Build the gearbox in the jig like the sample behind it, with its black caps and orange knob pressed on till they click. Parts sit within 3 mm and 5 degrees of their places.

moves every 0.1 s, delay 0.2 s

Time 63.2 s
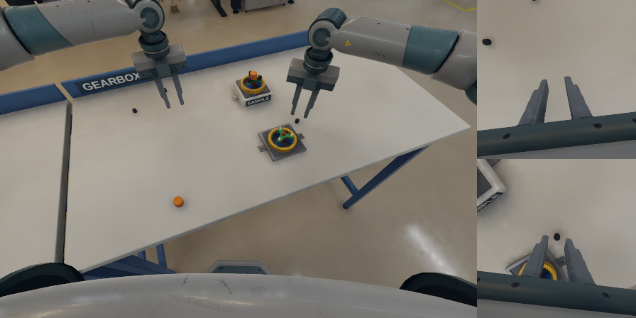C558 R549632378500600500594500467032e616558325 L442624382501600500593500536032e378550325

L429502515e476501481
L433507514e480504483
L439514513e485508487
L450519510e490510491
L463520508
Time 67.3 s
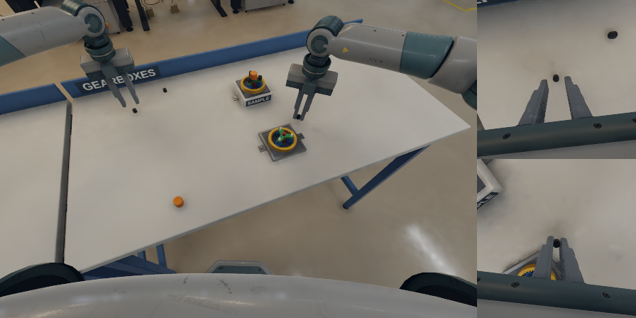C558 R549632377500600500594500467013e617558325 L405632390500600500593500536032e366553314

R468474454
R464488448
R464499448
R468507452
R474511461e490507506
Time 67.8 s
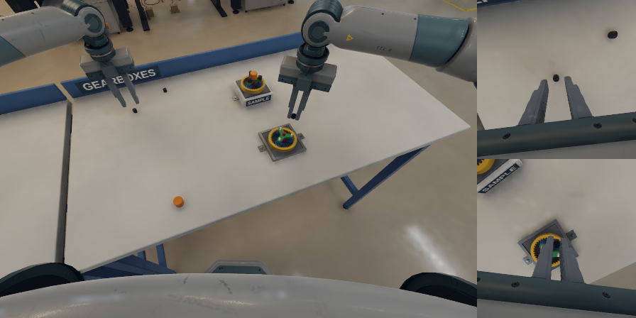C558 R538623362500600501594500467013e615553326 L405632390500600500593500536032e366553315

R481511471e489506506
R489508481
hold
R498501495
hold
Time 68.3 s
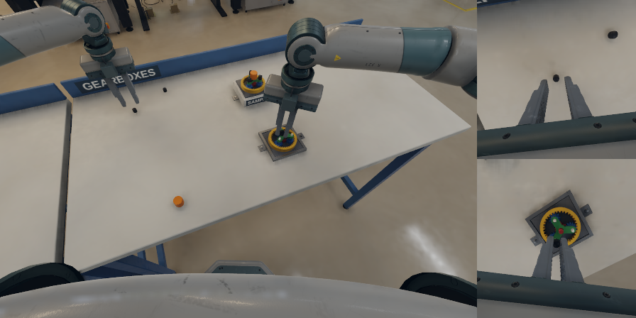C558 R531626351500600500594500467013e612555328 L405632390500600500593500536032e366553315

hold
hold
R501501500
R501502500
R501505500
R500507499
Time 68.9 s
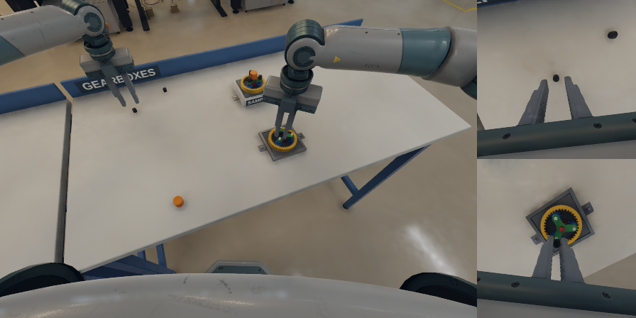C558 R530626351500600500594500467013e612555328 L405632390500600500593500536032e366553315

R500509499
R500511499
R501513499
R501515499
R501512499
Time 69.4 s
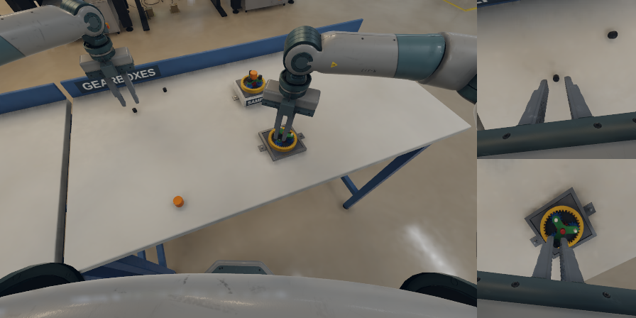C558 R530630351500600500594500467013e612557328 L405632390500600500593500536032e366553315

R501512499
R501513499
hold
hold
hold
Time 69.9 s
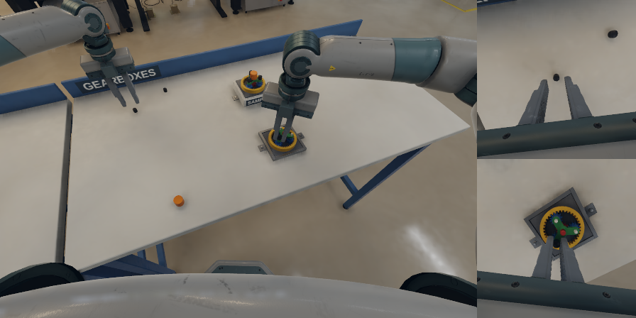C558 R530631352500600500595500467013e612558329 L405632391500600500593500536032e366553316

hold
R501503498
R501499498500500500510
R501498498500500500506
hold
hold
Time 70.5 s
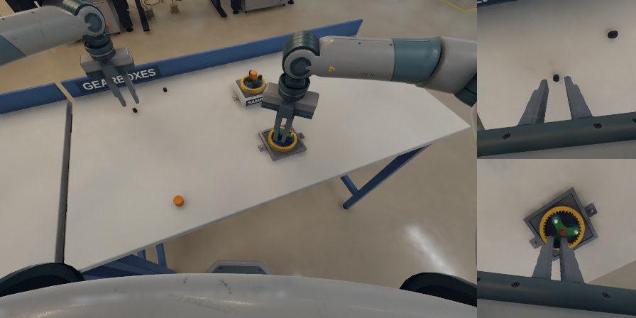C558 R530631351500600500594500467023e612558328 L405632390500600500593500536032e366553315

R501496498
R501490499
R501485500
R500486500
hold
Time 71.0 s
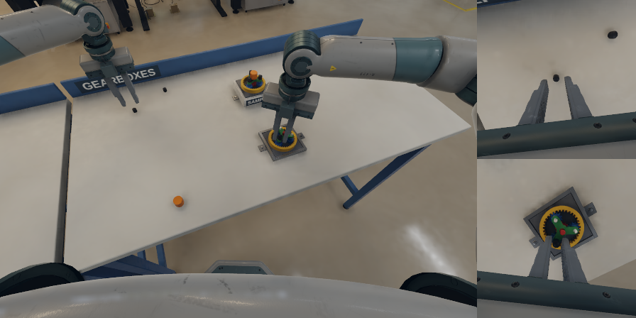C558 R530630351500600500594500467018e612557328 L405632390500600500593500536032e366552315

hold
hold
R501499499500500500481
hold
hold
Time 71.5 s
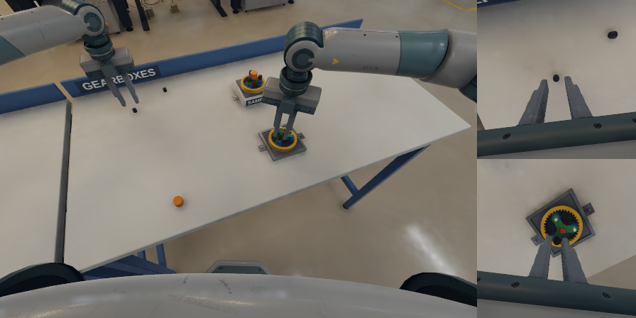C558 R530627351500600500595500467018e612556328 L405632390500600500593500536032e366553315

hold
R501500499
R501504499
R501508499
R501511499
R501511499
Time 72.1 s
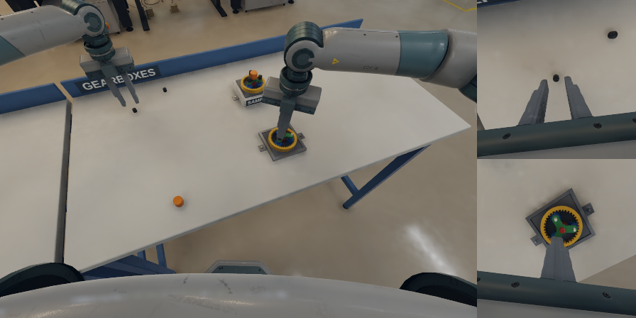C558 R530628351500600500594500467000e612556328 L405632390500600500593500536032e366553315

R501513499
R501514499
hold
hold
hold
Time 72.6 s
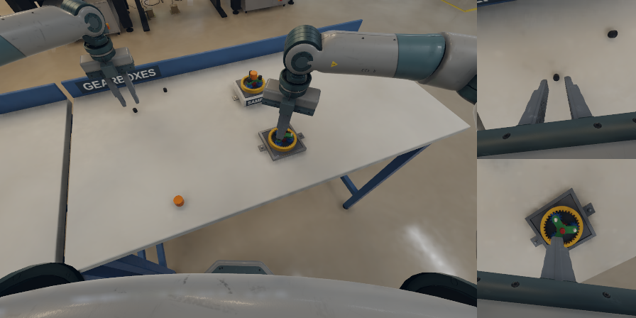C558 R530629352500600501594500467000e612557329 L405632391500600500593500536032e366553316

R501502499 L500505500
R501494499 L500511500
R501492499 L500518499
L501520499
L501517498
L501514498
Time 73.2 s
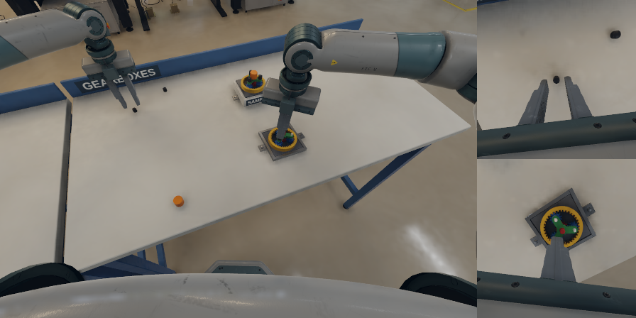C558 R530627351500600500594499467000e612556328 L405636390500600500593500536032e366555315

R501498498 L501509498
L501505499
hold
L500500499500500500468
hold
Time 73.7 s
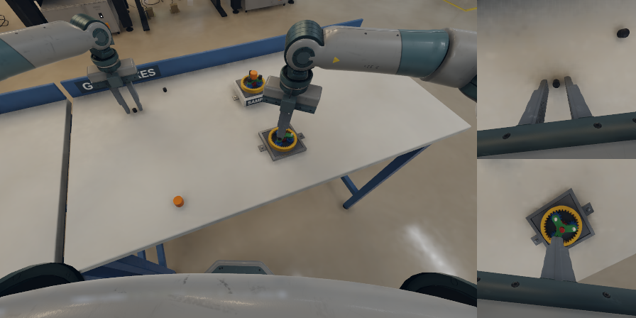C558 R530626351500600500595500467000e612556328 L405640390500600500593500536032e366557315

hold
hold
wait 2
R500488499 L501488499
R501475499 L502475499
R504458500e503475500 L506459498
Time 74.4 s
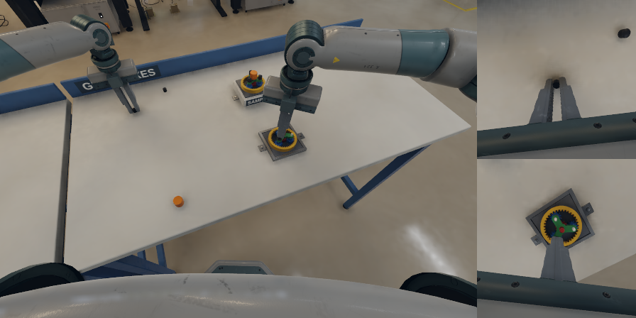C558 R530626351500600500594500467000e612555328 L405641390500600500593500536013e366557315

R511448502500500500540e507469496 L512449496e502487502
R526450508500500500540e517471489 L529452492e508477508
R543459515500500500540e527477482 L546462488
R558475521500500500515 L561476485
R567486525 L569486483
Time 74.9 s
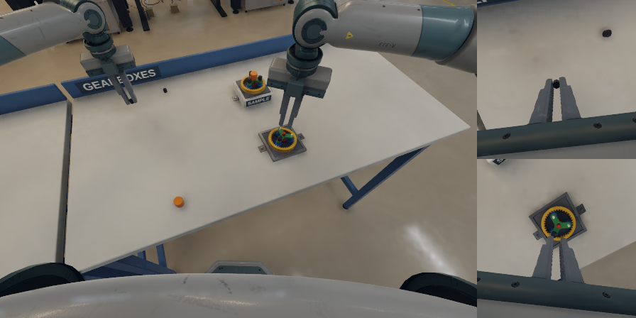C558 R535611353500600500595500467040e617546325 L410626389500600500593499536013e367550316

R570494526 L572494482
R571498526 L572498482
R571500526 L573499482e536499526
R570501526 L573499482
R566504524 L573499482
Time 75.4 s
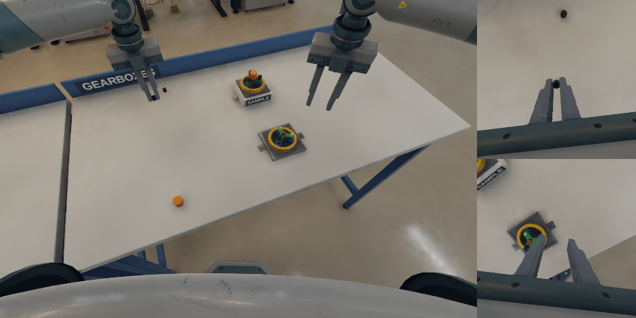C558 R559606363500600500595500467043e631545314 L436621383499600500593500536013e377548324

R560508522 L573499482
R549511517 L572499482
R537512513 L572499482e549502524
R522508507 L572499482e553500523
R511504503 L572499482e557498522
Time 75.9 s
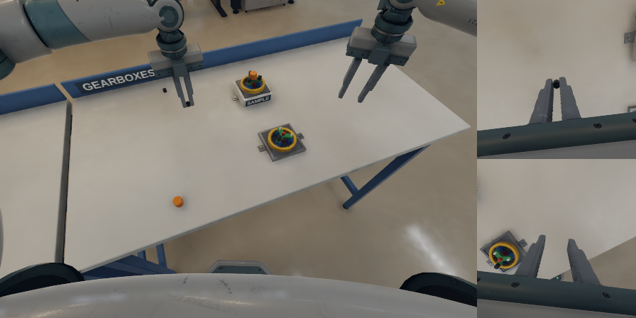C558 R583609372500600500595500467043e638547307 L464622377500600500593500536013e393548334

L572500481
L572499482
L572499482
L572499482
L571500482
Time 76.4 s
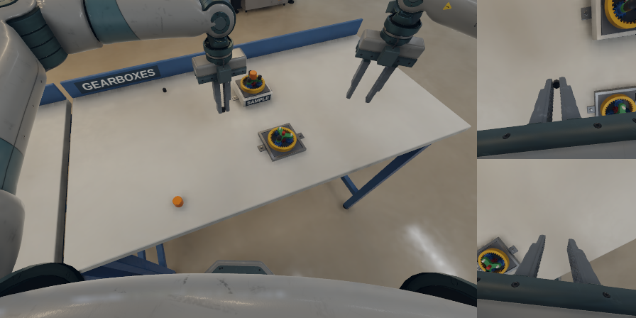C558 R587611373500600500595500467043e639548306 L492621370499600500593501536013e415548341

L570501482e565503507
L566504483e563504504
L560507484e558505501
L548511487
L536511490
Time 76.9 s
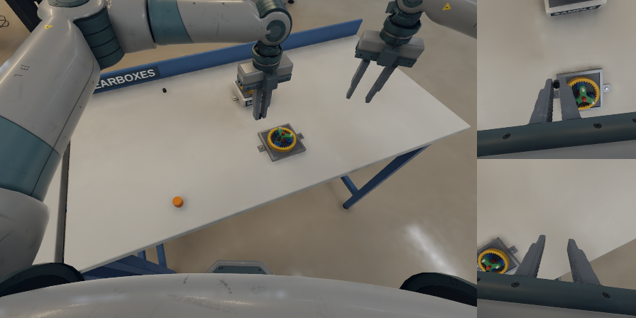C558 R587611373500600500595500467043e639548306 L519623364499600500593501536013e439549344

L521508494
L510504496
hold
hold
hold
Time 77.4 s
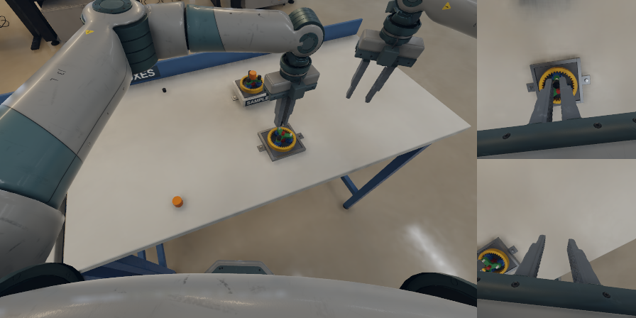C558 R587611373500600500595500467043e638548306 L531626361500600500593500536013e448551344

hold
hold
hold
R497498499 L497499499
hold
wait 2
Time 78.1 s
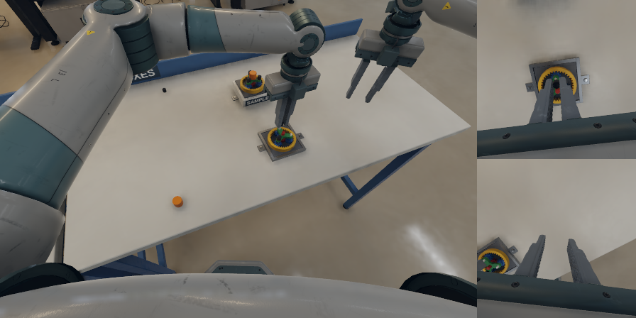C558 R586611373500600500595500467043e638548306 L531626361500600500593500536013e448551344

hold
L499501499
L499502499
L499505499
R499499499 L499507499
L499508499
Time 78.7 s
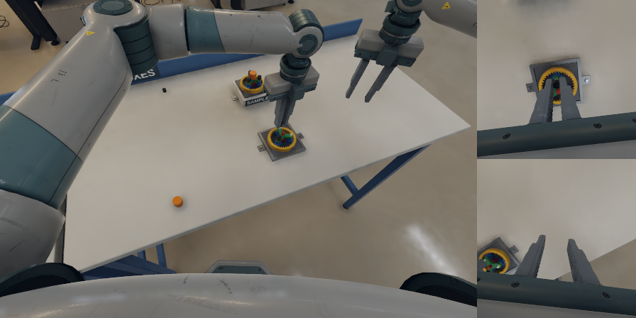C558 R586611374500600500595500467043e638548306 L531627361500600500593500536013e448552344

L499508499
L499507499
L499506499
hold
hold
